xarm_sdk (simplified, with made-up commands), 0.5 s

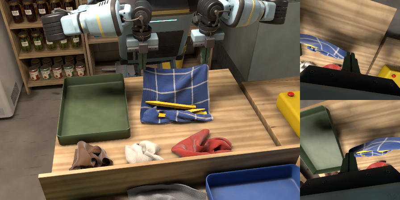R 434 -98 196, 0 -1 -100, 0 100 -1, 2. L 436 141 198, -1 0 -100, 0 100 0, 2. Base. Camera 1441 -201 832, -78 10 -62, 14 99 -1
right.set_servo_cartesian([434.2, -97.8, 196.1, -179.3, 0.2, -179.8])
right.set_gripper_position(13)
left.set_servo_cartesian([436.0, 140.8, 198.2, -179.9, -0.6, 180.0])
left.set_gripper_position(15)
base.move(0.0, 0.0, 0.0)

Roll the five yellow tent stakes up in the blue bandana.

right.set_servo_cartesian([434.4, -98.0, 201.9, -179.3, 0.1, -179.8])
right.set_gripper_position(3)
left.set_servo_cartesian([435.9, 140.9, 203.5, -179.9, -0.6, 180.0])
left.set_gripper_position(7)
